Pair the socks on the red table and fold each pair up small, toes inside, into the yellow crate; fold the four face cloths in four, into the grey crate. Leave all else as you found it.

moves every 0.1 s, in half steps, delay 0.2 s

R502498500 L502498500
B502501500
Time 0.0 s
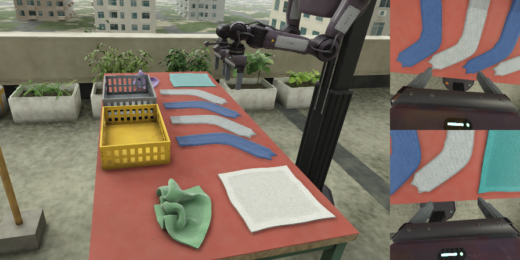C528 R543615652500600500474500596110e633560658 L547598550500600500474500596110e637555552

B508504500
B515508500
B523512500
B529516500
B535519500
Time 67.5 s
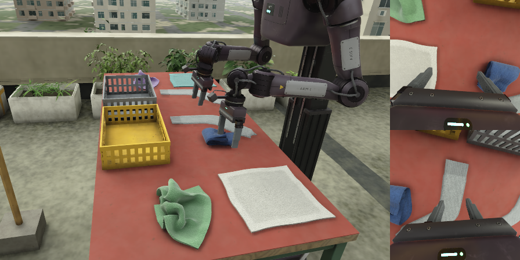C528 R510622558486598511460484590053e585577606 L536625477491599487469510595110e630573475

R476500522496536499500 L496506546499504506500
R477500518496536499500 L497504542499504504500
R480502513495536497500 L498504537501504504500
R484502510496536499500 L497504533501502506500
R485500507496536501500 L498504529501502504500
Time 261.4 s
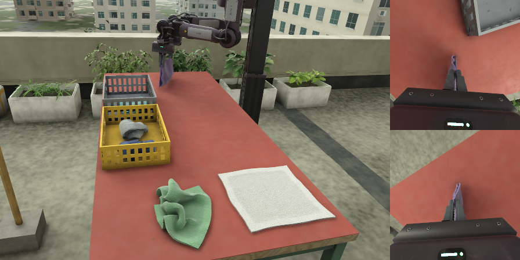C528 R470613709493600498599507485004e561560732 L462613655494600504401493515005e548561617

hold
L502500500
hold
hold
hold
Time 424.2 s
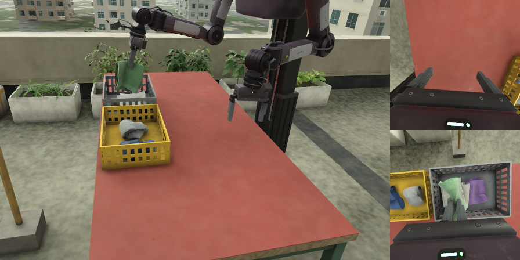C528 R435590574475597493475501597008e527558618 L553612492494600497403493477110e629551548

R501528498502500489500
R502534500501500487500
R499536506501502487500
R497532515502502489500
R497528523500500492500
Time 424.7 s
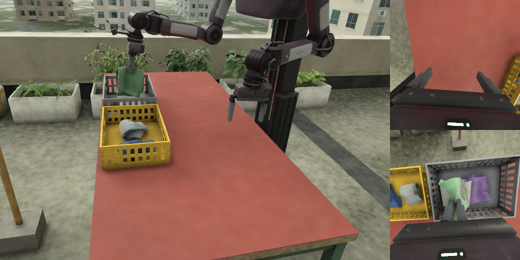C528 R434597573484599493476502597008e525557615 L553612492494600497403493477110e629551548

R496524528497500495500
R493518530493502497500
R494516534494502499500
R494514534496500499500
R493514532494500499500
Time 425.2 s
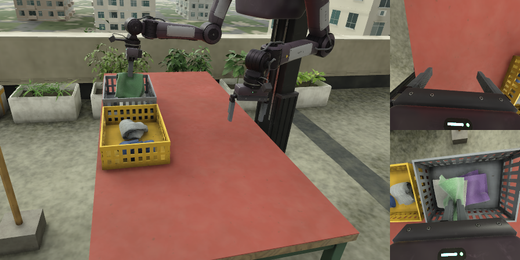C528 R432604580490599491476506597008e524557613 L553612492494600497403493477110e629551548

R493516532491500498500
R493518532493500497500
R493518530494502499500
R494520528492502500500
R494522528491500498500
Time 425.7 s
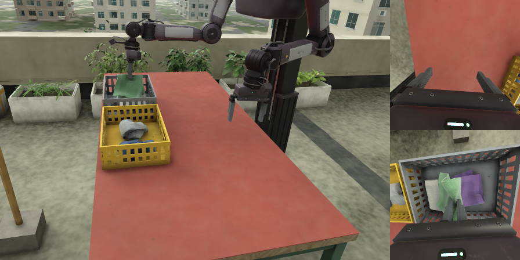C528 R430609589491599485476512596008e524557612 L553612492494600497403493477110e629551548

R494520528491500498500
R494520528493500497500
R494522528493500497500
R493522530494500499500
R495522530494500499500
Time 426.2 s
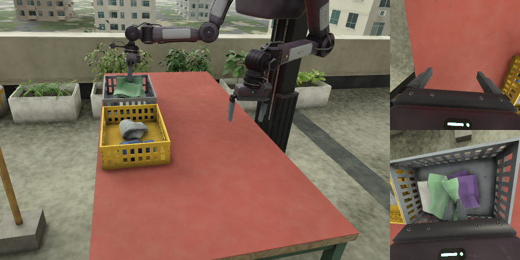C528 R428616597493597478476520595008e522556611 L553612492494600497403493477110e629551548

R494522528494500499500
R494522528494500499500
R494522528496502499500
R494522526496502499500
R494524526494500499500
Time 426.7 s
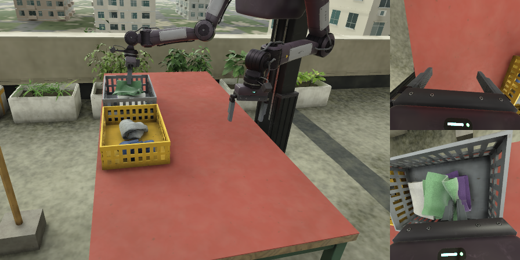C528 R426623605494596473476525594008e518554612 L553612492494600497403493477110e629551548

R496522528
R497518521496500499500
R499512515
R502504508
hold
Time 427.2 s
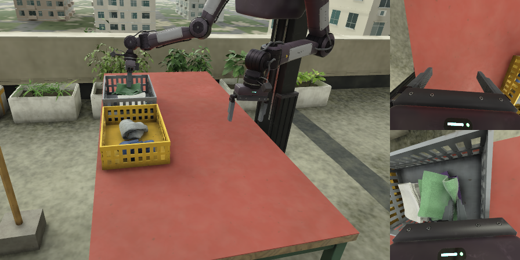C528 R424629611495595469477529593008e512553616 L553612492494600497403493477110e629551548

hold
hold
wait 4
R504498499498500500508
R504498499500500500511
R502500501
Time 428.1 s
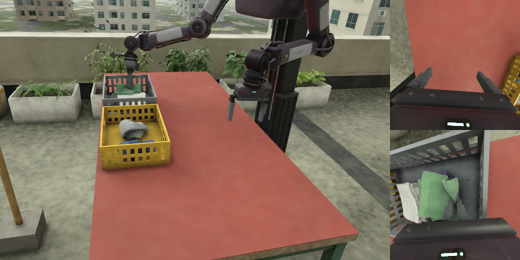C528 R424630612495595469477529593008e512552617 L553612492494600497403493477110e629551548

R501498506500500500517
R499490513504500501500
R496478519511500504503
R498460519514500507500
R502442510516500509504
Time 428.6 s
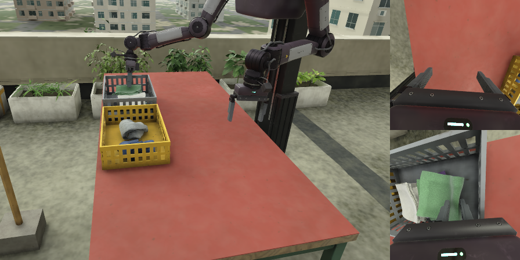C528 R423629614495595470477528593025e512553618 L553612492494600497403493477110e629551548

R507434504518500506500
R511434504519500504508
R515440501517500504500
R520448499518500506513
R533458492516500507500
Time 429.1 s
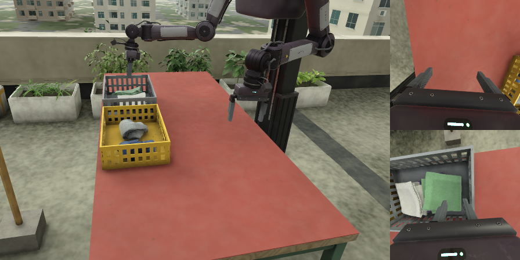C528 R424614617489598486476511596039e519556619 L553612492494600497403493477110e629551548

R546466487513500505511
R556472483513500505500
R558478485513502503512
R556488485509510502500
R554496485504520499511
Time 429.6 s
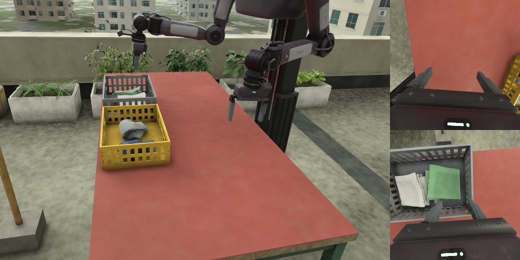C528 R432604615484599500476496597063e532560624 L553612492494600497403493477110e629551548

R556500485500526498500
R558502485498530499510
R562504484497532497500
R564504483497532497510
R566504483497530497500
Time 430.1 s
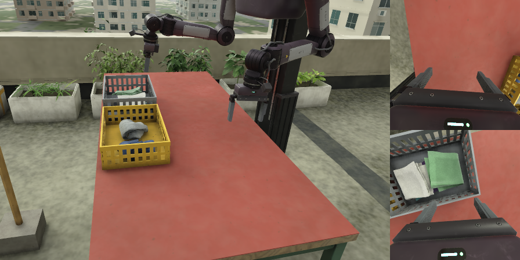C528 R449602610485599508495491599095e543560632 L553612492494600497403493477110e629551548

R562506486498528499505
R551506488500522498500
R537506491500514498500
R519504496500508498500
hold
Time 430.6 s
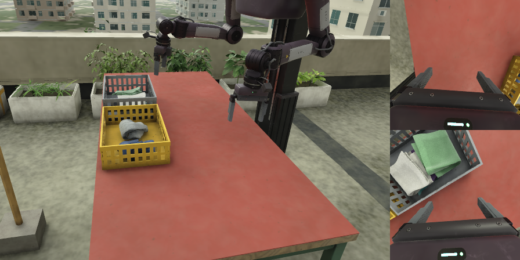C528 R464604606489599509520493598110e553559638 L553612492494600497403493477110e629551548

hold
hold
hold
R517498504498500500500
R535500508e537496500
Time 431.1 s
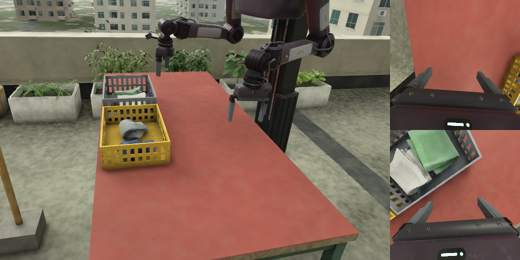C528 R468604605491599510525493596110e554559639 L553612492494600497403493477110e628551548

R554502512498500499500e552490504
R569502513495500497500e564484510
R573502516495500497500e568478511
R572502516497500497500
R571502514497498495500
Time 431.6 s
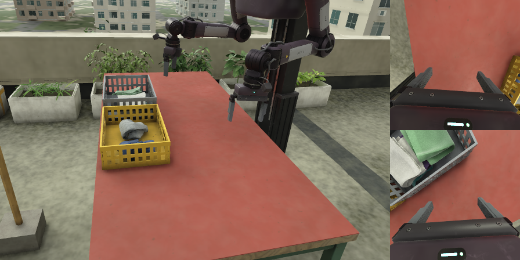C528 R478605607492599507525495597110e565557640 L553612492494600497403493477110e629551548

R571504514497498495500
R558502511497500497500
R541500509
R522500505
hold
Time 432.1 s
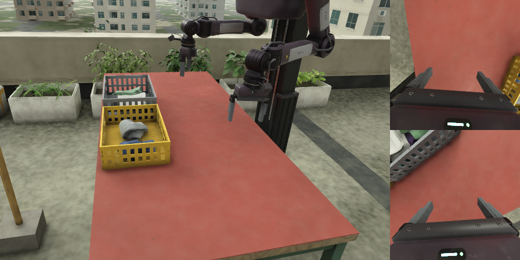C528 R497606611495600504525497597110e583548643 L553612492494600497403493477110e628551548

hold
hold
hold
hold
hold
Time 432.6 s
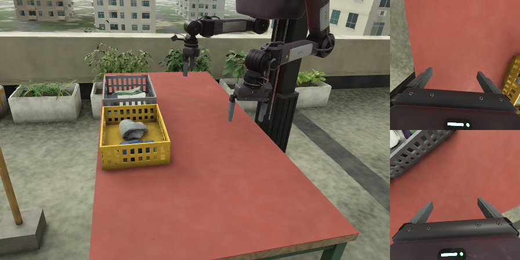C528 R499606612496600504525497597110e585547644 L553612492494600497403493477110e628551548

hold
hold
hold
hold
hold
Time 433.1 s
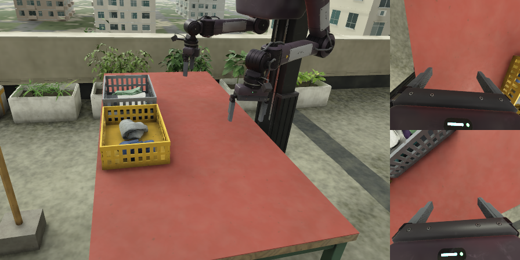C528 R499606612496600504525497597110e585547644 L553612492494600497403493477110e628551548

hold
hold
hold
hold
hold
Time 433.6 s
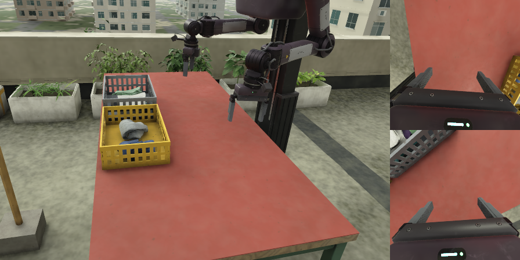C528 R499606612496600504525497597110e585547644 L553612492494600497403493477110e628551548

done
